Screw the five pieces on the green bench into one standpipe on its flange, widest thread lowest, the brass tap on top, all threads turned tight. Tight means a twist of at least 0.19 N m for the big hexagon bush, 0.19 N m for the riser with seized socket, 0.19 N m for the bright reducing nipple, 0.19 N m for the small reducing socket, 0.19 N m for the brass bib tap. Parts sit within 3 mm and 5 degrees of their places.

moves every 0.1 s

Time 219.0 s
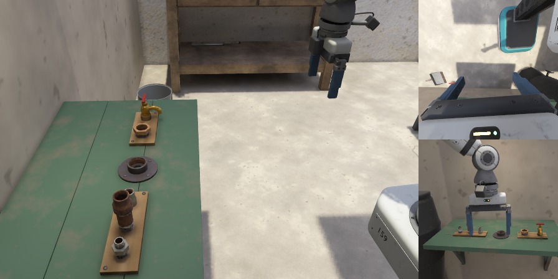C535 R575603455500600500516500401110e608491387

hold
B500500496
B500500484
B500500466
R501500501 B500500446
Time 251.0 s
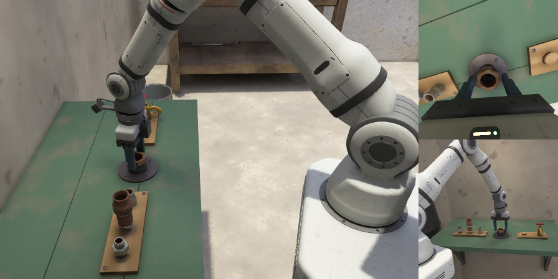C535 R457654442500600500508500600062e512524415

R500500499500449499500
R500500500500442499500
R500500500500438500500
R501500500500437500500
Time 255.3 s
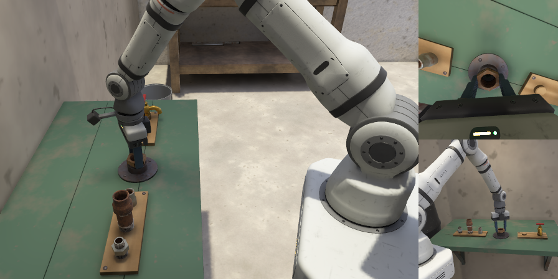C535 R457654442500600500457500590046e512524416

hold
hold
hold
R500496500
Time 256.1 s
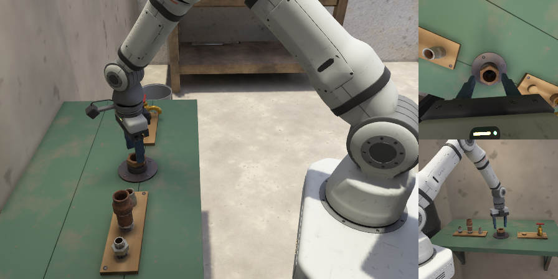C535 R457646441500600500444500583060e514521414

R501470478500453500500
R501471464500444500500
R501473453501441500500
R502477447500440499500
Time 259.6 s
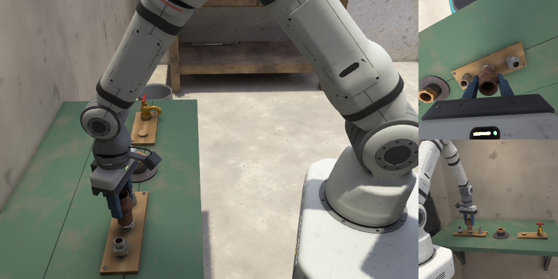C535 R460643389500600500474500403042e517511386

R500479501500489501500
R500473504500477501500
R500471510500462500500
R500474518501450500500
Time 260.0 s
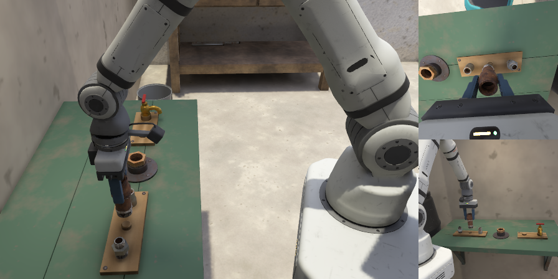C535 R460633392500600500513500401042e523507386

R499479530501444500500
R499482540500443500500
R498487548500443499500
R497492552501443500500
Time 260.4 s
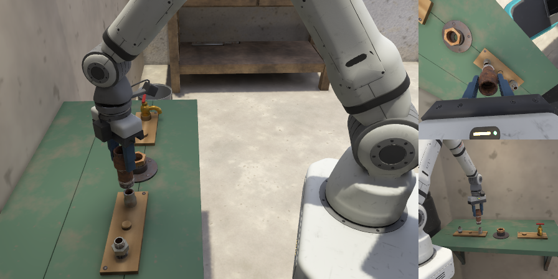C535 R459627408500600499580499440042e526505393

R498498553501442500500
R498502552501442500500
R499504548500442500500
R498505542500443500500
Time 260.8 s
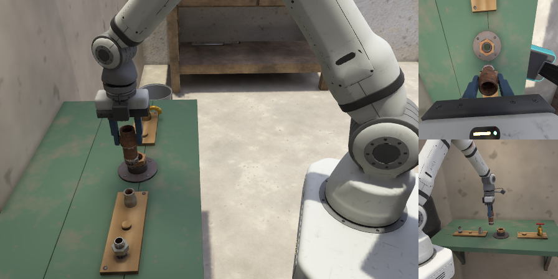C535 R458628429500600499599500517042e524508402

R499506535501445500500
R499507530501448500500
R499507523500459500500
R500508517500472500500
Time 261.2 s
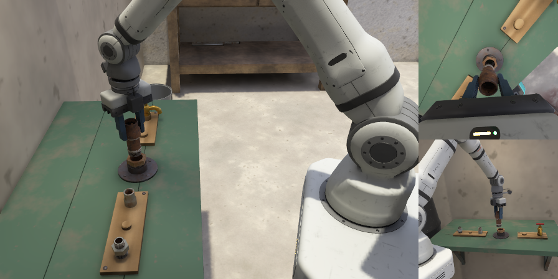C535 R457631440501600500569500573042e522512409

R500507510500486501500
R500506504
hold
hold
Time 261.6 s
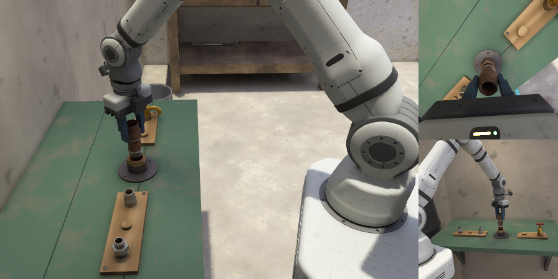C535 R457633442500600500563500578042e521514411

hold
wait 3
R501501500
R501504500
R500505500
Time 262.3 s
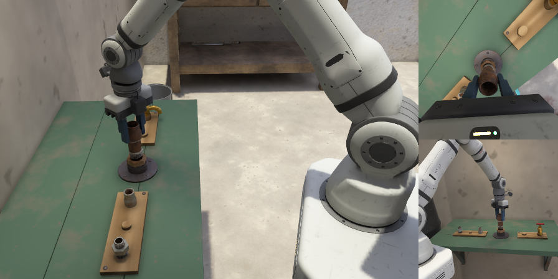C535 R457635442500600500563500578042e521514411

R500505499
R500504499
R500504500
R500503500
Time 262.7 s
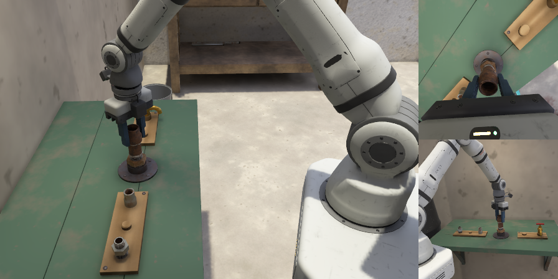C535 R457637442500600500563500578042e519515412

R500502500
hold
hold
R500501500500517500500
R500500500500536500500
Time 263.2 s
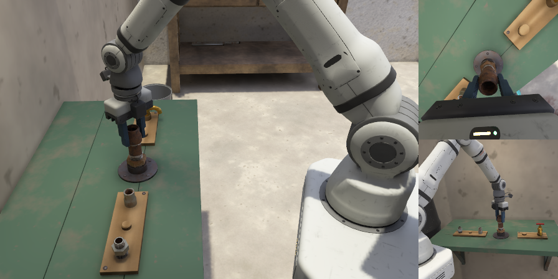C535 R457637442500600500568500573042e519515412

R500500500500552500500
R500500500500559500500
R500500500500562500500
R500500500500563500500
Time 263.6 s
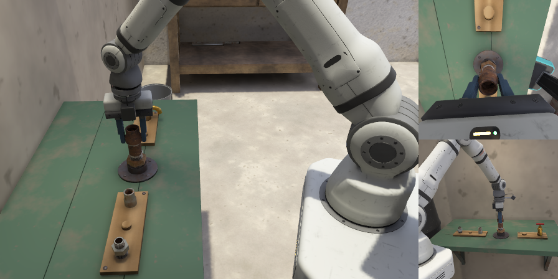C535 R457637442500600500600500503042e519515412

R501500500500564500500
R501500500500564500500
R501500500500563500500
R501500500500563500500
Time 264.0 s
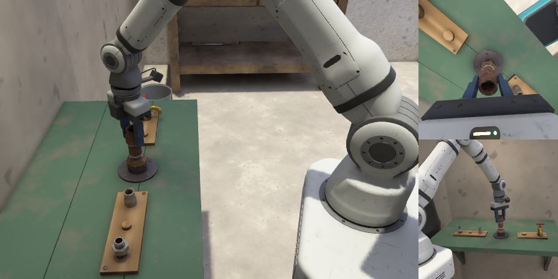C535 R457637442500600500566500425042e519515412

R501500500500563500500
R501500499500564501500
R501500499500564501500
R501500499500563500500
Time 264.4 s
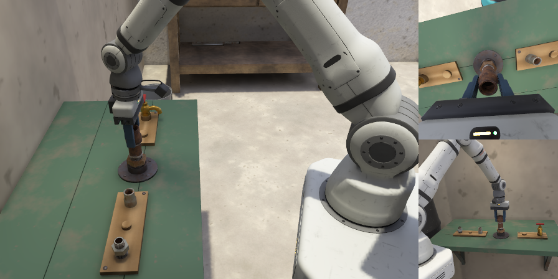C535 R457637442500600500483500402042e519515412

R501500499500563500500
R501500499500563500500
R501500499499563500500
R501500499499563500500
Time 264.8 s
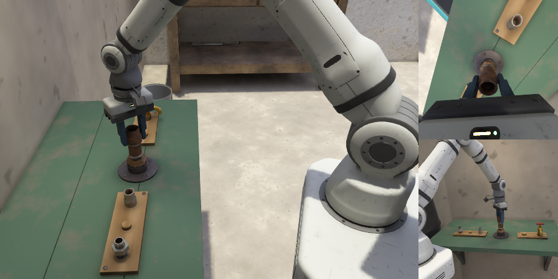C535 R457637442500600500413500451042e519515412

R501500499499564500500
R501500499500564500500
R500500499500563500500
R500500499500563501500
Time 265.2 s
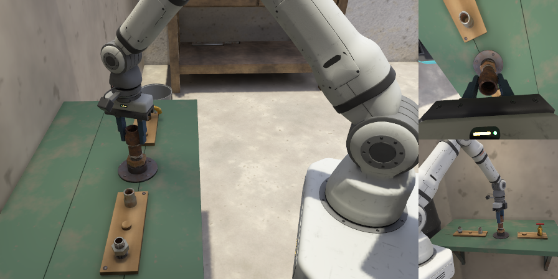C535 R457637442501600500407500536042e519516412

R500500499500563501500
R500500499500564501500
R500500499500564501500
R500500499500561501500
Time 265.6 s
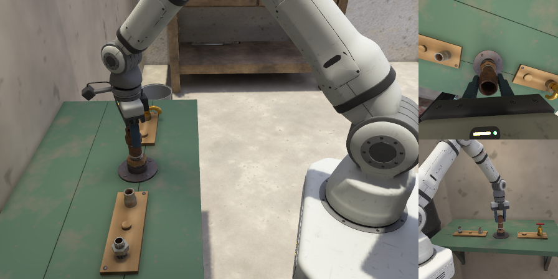C535 R457637442500600500470500595042e519516412

R500500499500549500500
R500500499500535500510
R500500499500519500500
hold
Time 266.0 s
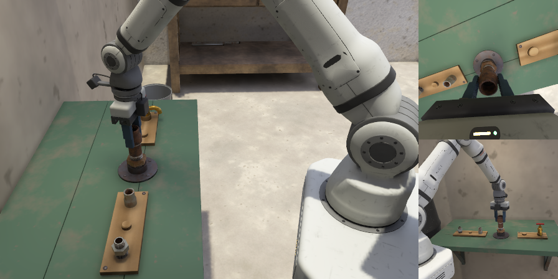C535 R457637442500600500522500598045e519516412

R500500500500501500500
hold
hold
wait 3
R500500500500483500500
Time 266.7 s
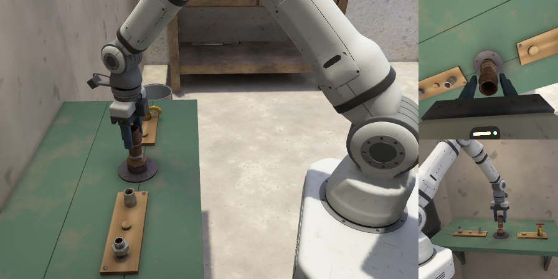C535 R457637442500600500523500597052e519516412

R500500500500464500500
R500500500500448500500
R500500500500441500500
R501500500500438500500
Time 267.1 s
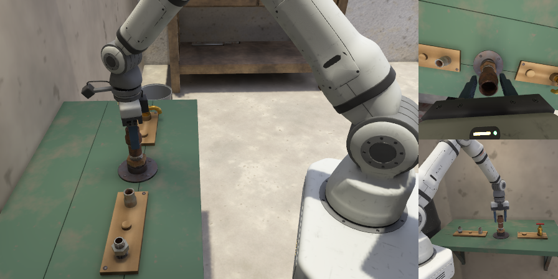C535 R457637442500600500460500592052e519516412

R501500500500437500500
R500499500500437500500
R500499500500437500500
R500500500500437500500
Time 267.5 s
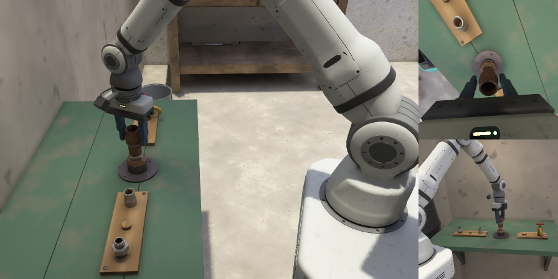C535 R457637442500600500404500528052e519516412

R500500500500436500500
R500500500500436500500
R500500500501437500500
R501500500501437500500
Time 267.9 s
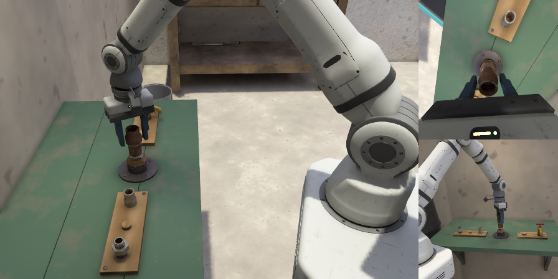C535 R457637442500600500418500443052e519516412

R500499499500437499500
R500499500500437499500
R500500500500437500500
R501500500500437500500
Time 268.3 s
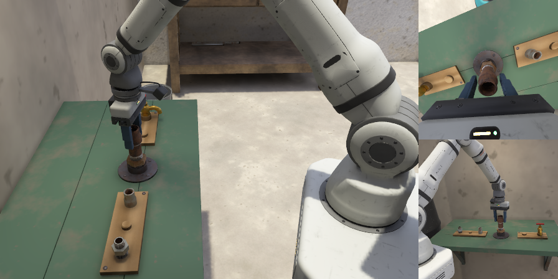C535 R457637442500600500492500400052e519516412

R500500500500437500500
R500500500501436500500
R500500500501436500500
R500499500500437500500
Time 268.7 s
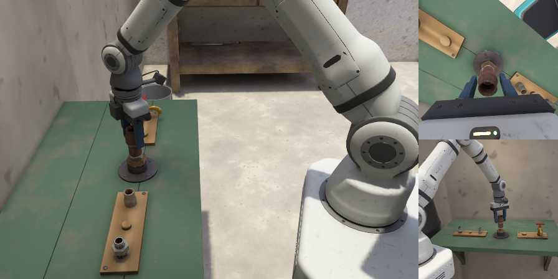C535 R457637442500600500573500431052e519515412

R500499500500437499500
R500500500500437499500
R500500500500437500500
R500500500500437500500
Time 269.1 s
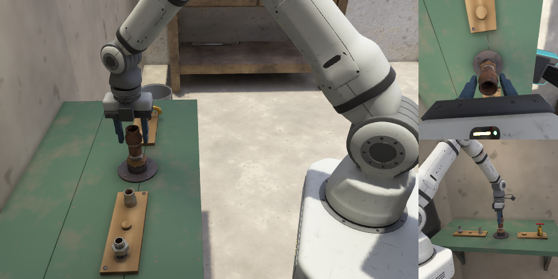C535 R457637442500600500599500512052e519516412

R501500500500439500500
R500500499500450500500
R500500500500464500477
R500500500500481500500
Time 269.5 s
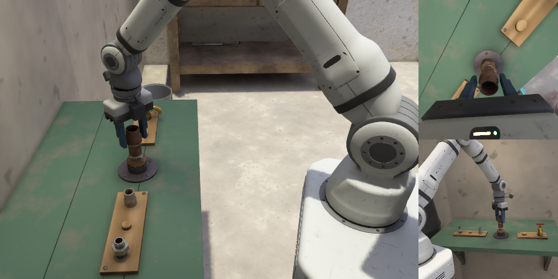C535 R457637442500600500567500574052e519516412

R500500500500493500500
hold
hold
hold
R500499500
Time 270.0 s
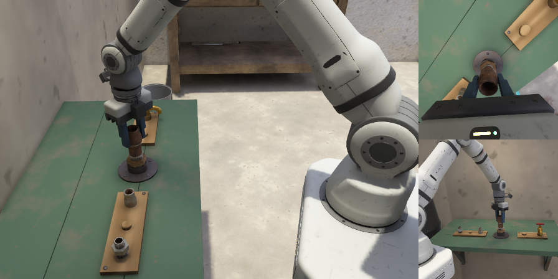C535 R457637442500600500563500578042e519516412

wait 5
R500498500
hold
hold
R500498500500518500500
R500498500500537501500
R500498500500552501500
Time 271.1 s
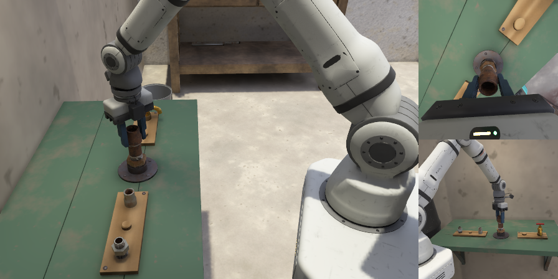C535 R457638442500600500579500561042e519516412

R500498500500558500500
R500498500500562500500
R501498500500563500500
R501498500500563500500
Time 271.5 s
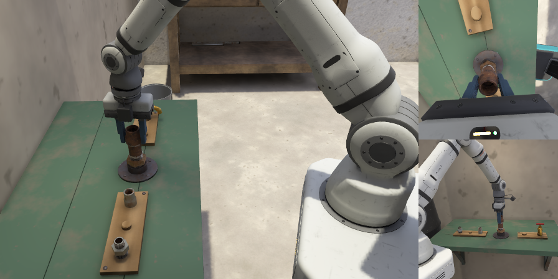C535 R457638442500600500598500481042e519516412

R501498500500563501500
R501498500500564501500
R501498500500564500500
R501498500500564500500
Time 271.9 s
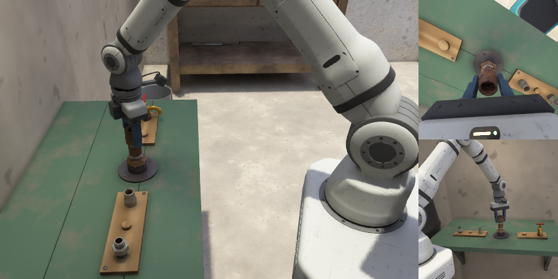C535 R457638442500600500547500412042e519516412

R501498500500563500500
R501498499500563500500
R501498499500563500500
R501498499500563500500
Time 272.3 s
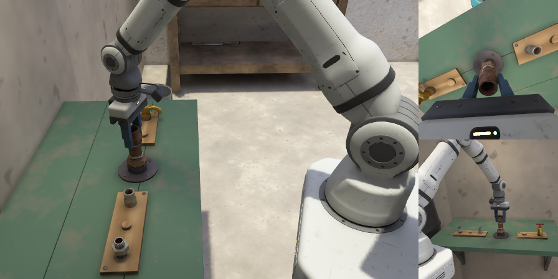C535 R457638442500600500462500407042e519516412

R501498499500564501500
R501498499500564501500
R501498499500563500500
R501498499499563500500
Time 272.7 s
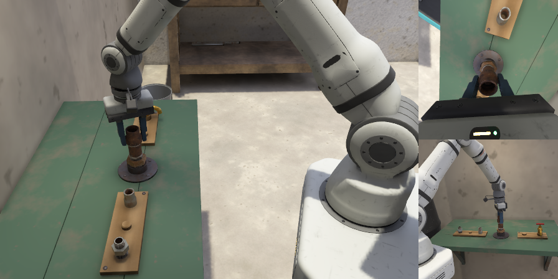C535 R457638442500600500404500471042e519516412

R501498499500563501500
R501498499500564501500
R500498499500564501500
R500498499500563501500
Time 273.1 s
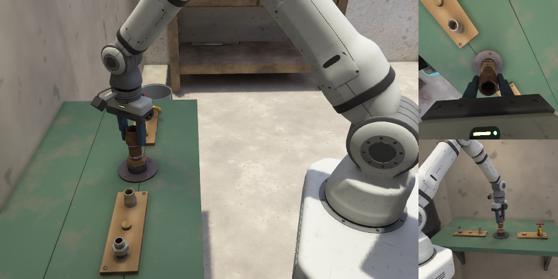C535 R457638442500600500417500556042e519516412

R500498499500563501500
R500498499500563501500
R500498499500561501500
R500498499500550501500
